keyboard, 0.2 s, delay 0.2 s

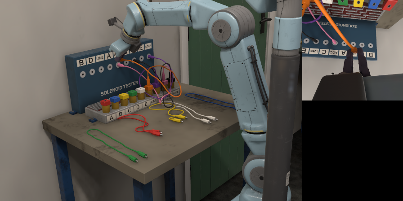R -123 289 1256, -42 79 44, -52 19 -84, 11. Camera 504, -2 34 94, 100 5 0

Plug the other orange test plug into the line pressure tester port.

> a15 f21 w15 e2 j3 x11
